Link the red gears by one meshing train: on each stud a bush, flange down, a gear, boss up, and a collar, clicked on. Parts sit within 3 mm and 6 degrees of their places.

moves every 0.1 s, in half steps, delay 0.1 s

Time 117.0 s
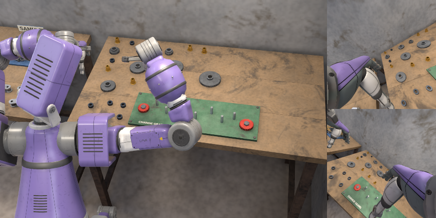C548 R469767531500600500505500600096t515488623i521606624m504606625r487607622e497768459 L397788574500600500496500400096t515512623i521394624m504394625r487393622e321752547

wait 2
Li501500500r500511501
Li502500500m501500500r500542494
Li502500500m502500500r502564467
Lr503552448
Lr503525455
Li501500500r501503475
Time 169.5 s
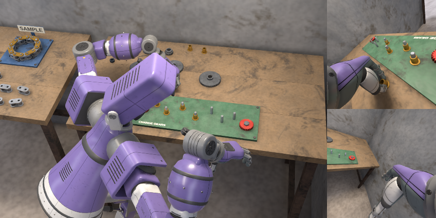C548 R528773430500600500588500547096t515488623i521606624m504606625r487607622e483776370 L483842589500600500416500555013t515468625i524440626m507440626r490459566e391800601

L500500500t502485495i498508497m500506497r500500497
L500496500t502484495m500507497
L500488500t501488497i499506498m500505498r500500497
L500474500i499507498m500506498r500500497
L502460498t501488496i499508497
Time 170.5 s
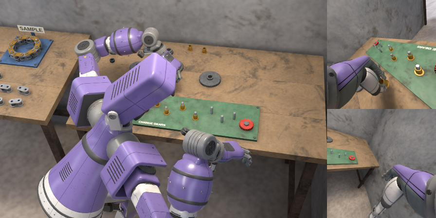C548 R528772430500600500588500547096t515488623i521606624m504606625r487607622e483776370 L486830586500600500415500553011t515467624i524442625m506441625r490459558e396799603

L574486431500486500500
L574494429500488500500i498509497r500499499
L574498429500488498500t501484495m500507497r500498499
L574500431500486498500t502483494i498510496m500508496
L574500429500486498500
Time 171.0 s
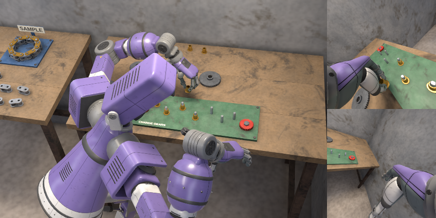C548 R528773430500600500588500547096t515488623i521606624m504606625r487607622e483775370 L505826569499600500410499544010t515467624i524441625m506441625r490457556e418802604

L576500428500488500500e594498478
L572502431500488500500
L562506441500488498500
L548510454500492498500
L528510474
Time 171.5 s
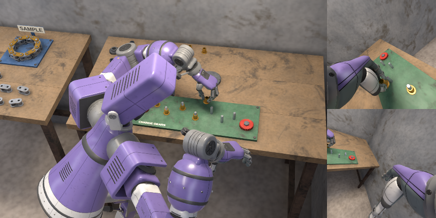C548 R528773430500600500588500547096t515488623i521606624m504606625r487607622e483776370 L523827552499600500406500534010t515467624i524442625m506441625r490456555e441803598

L510508490500498500500
L502506500
hold
hold
hold
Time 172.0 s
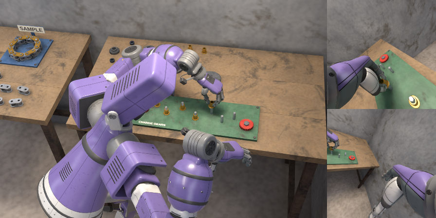C548 R528773430500600500588500547096t515488623i521606624m504606625r487607622e483776370 L527828549500600500405500532010t515467624i524442625m506441625r490456555e446804596

hold
L500502500
L500506500
L500510500
L500512500
L500512500
L500512500
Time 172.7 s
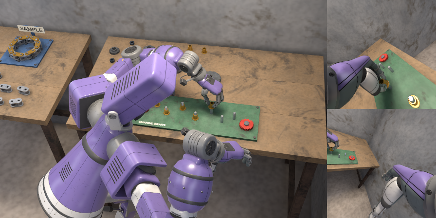C548 R528773430500600500588500547096t515488623i521606624m504606625r487607622e483776370 L527830549500600500405500532010t515467624i524442625m506441625r490456555e445805596

L500512500
L500512500t501483494m500507497
L500512500
L500512500
L500512500
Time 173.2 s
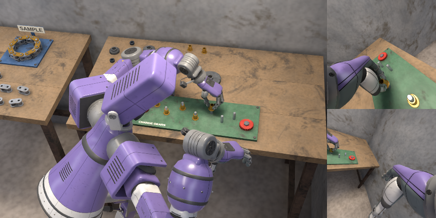C548 R528773430500600500588500547096t515488623i521606624m504606625r487607622e483776370 L527833549500600500405500532010t515467624i523442625m506441625r490456555e445806596

L500512500
L500512500
L500512500
L500512500
L500512500
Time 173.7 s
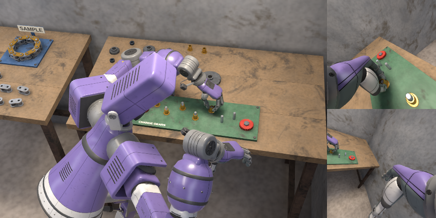C548 R528773430500600500588500547096t515488623i521606624m504606625r487607622e483776370 L527836549500600500405500532010t515467624i523442625m506441625r490456555e444808596

L500512500
L500512500
L500512500
L500510500
L500506500
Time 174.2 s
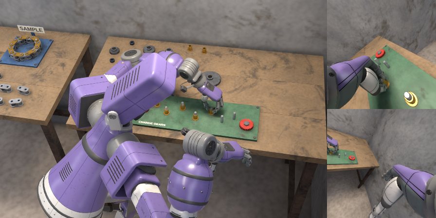C548 R528773430500600500588500547096t515488623i521606624m504606625r487607622e483776370 L527839549500600500405500532010t515467624i523442625m506441625r490456555e444810596

hold
hold
Lt501489497i499506498m500505498
L500502500500502500500t500498500i500501500m500501500
Lt500501500i500499500m500499500
L500500500t500501500i500498500m500498500
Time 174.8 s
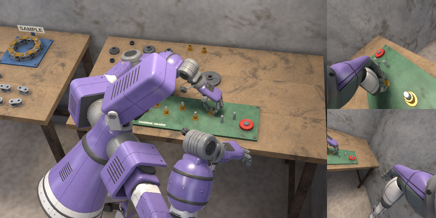C548 R528773430500600500588500547096t515488623i521606624m504606625r487607622e483776370 L527840549500600500405500532011t515468624i524442625m506441625r490456555e443810596

L500492500t500501500i500498500m500498500
L500478500500498500500t500502500i500497500m500497500
L500458500t500508500i500491500m500492500r500501503
L498446502t500510500i500489500m500490500r500503506e507468503
L497450517500498500500t500507500r500503507
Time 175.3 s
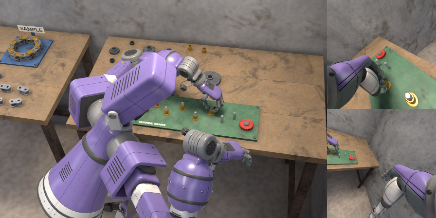C548 R528773430500600500588500547096t515488623i521606624m504606625r487607622e483776370 L527836549500600500405500532020t515471624i524437625m506436625r490457556e444808596

L495462540502494500500m500495500r500502506
L489478569502490500500r500500505
L484486597502486500500r500500503
L482496609502486500500
L483502611502486500500r500500501
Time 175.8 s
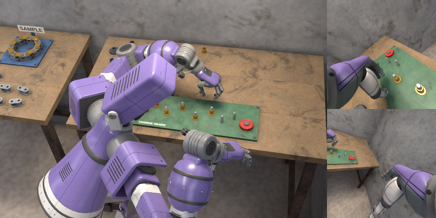C548 R528773430500600500588500547096t515488623i521606624m504606625r487607622e483776370 L525827561500600501403500526036t515478624i524428625m506428625r490460565e438803599

L482506607502486500500e448492516
L482504609502484500500
L482502609502484500500
L484504609502486500500
L483506611502486500500
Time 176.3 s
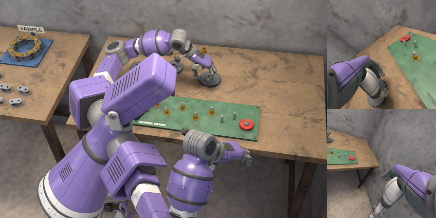C548 R528773430500600500588500547096t515488623i521606624m504606625r487607622e483776370 L520828590501600502401500513036t515479624i524428625m506427625r490460566e426802603

L482504607504484499500
L482504609504484501500
L482504609504484501500
L483504611502484500500e498490500
L482502609502486500500
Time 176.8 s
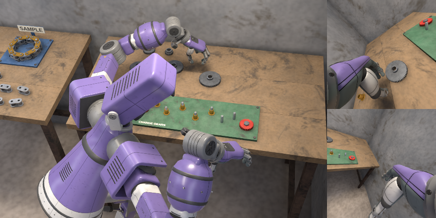C548 R528773430500600500588500547096t515488623i521606624m504606625r487607622e483776370 L515829618500600504400500499036t515479624i524428625m506427625r490460566e422802604

L482502609504486499500
L484506609504484501500
L484508609504484501500
L486512605504486499500
L486524586504488499500
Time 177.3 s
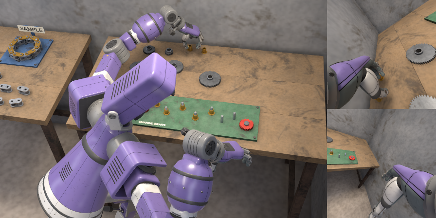C548 R528773430500600500588500547096t515488623i521606624m504606625r487607622e484776370 L510830649499600506401500485036t515479624i524428625m506427625r490460566e430799602

L491530559502492500500
L496526531502496502500
L500516512
hold
hold
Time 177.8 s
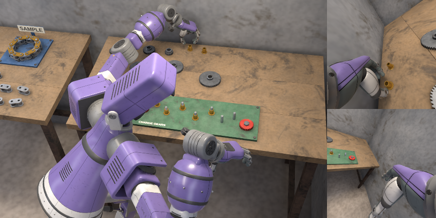C548 R528773430500600500588500547096t515488623i521606624m504606625r487607622e483776370 L508836660498600507402500480036t515479624i524428625m506427625r490460566e436798601

hold
hold
hold
L502522500500498500500t500495500i500506500m500505500
L504540499t500489500i500511500m500511500
L504540499t500489500i500512500m500511500
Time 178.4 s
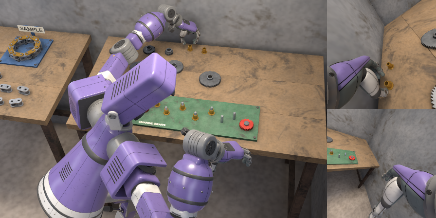C548 R528773430500600500588500547096t515488623i521606624m504606625r487607622e483776370 L508837660498600507402500480034t515478624i524429625m506428625r490460566e436799601

L502522500t500489500i500506500m500511500
L500510500500502500500t500497500i500506500m500505500
Lt501501500i500502500m500499500
Lt501494498i499505498m500502498r500500499
L500500500t502485495i498507497m500506497r500500497
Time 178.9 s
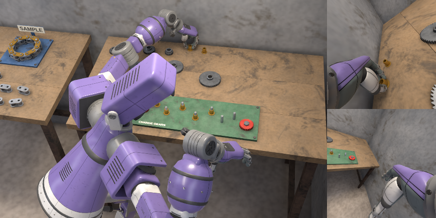C548 R528773430500600500588500547096t515488623i521606624m504606625r487607622e483776370 L509843660498600507402500480013t515468625i524440626m506440626r490460566e436802600

L500496500t502486496
L500488500i499507498r500500497
L500474500r500500497
L502460498t501487496
L504446487r500500497
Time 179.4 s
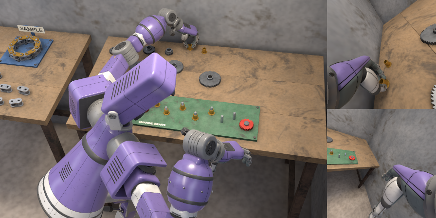C548 R528773430500600500588500547096t515488623i521606624m504606625r487607622e483776370 L508841660498600507402500480011t515467624i524441625m507440625r490459562e436801600

L507438472e477478507
L512446445500498500500m499506498r500499497
L518456413500496500500
L522478392t502486495i498508497m499507497r500499498
L524492390498496500500t502484494i498509497m500508497r500499498
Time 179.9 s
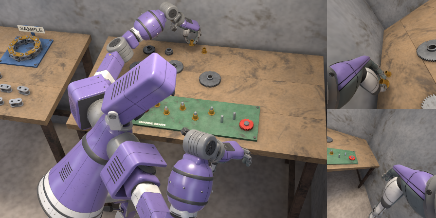C548 R528773430500600500588500547096t515488623i521606624m504606625r487607622e483776370 L511827649498600508402500479011t515467624i524441625m506440625r490459558e429798603

L523500388t502482493i498510496m500508496
L523500388498498500500r500499499e490502502
L525500387498498498500t502482494e498498500
L527498385498496498500
L525498387
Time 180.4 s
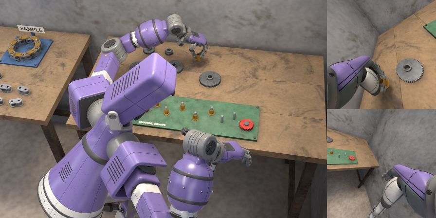C548 R528773430500600500588500547096t515488623i521606624m504606625r487607622e483776370 L517826620498600507403500476010t515466624i524441625m506441625r490457556e424799603

L525500387500498500500
L525500387500498500500
L525500387498496500500
L525498387e552494486
L525498387498498500500
